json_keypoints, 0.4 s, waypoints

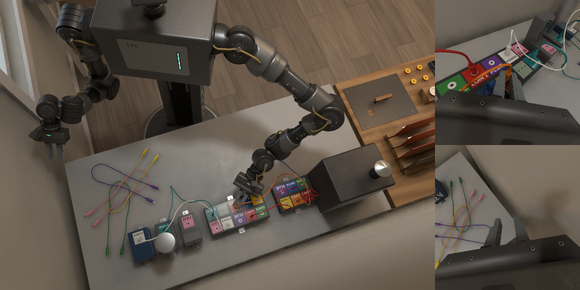R 408 -380 163, 65 0 -76, 0 -100 0, 26. L 480 334 67, 76 -34 -55, -41 -91 -1, 11. Base. Camera 741 256 1489, -33 -2 -94, -13 99 2
{"right": {"points": [330.4, -380.6, 254.3, 408.3, -357.4, 163.2, 408.2, -403.4, 163.0]}, "left": {"points": [388.7, 374.6, 132.6, 474.2, 319.8, 66.8, 486.8, 348.1, 66.9]}, "base": [0.0, 0.0, 0.000]}

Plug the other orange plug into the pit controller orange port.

{"right": {"points": [332.3, -379.8, 253.2, 410.5, -356.9, 162.2, 410.5, -402.9, 162.2]}, "left": {"points": [391.2, 374.3, 138.1, 476.4, 324.9, 68.8, 484.6, 343.1, 68.8]}, "base": [0.0, 0.0, -0.001]}
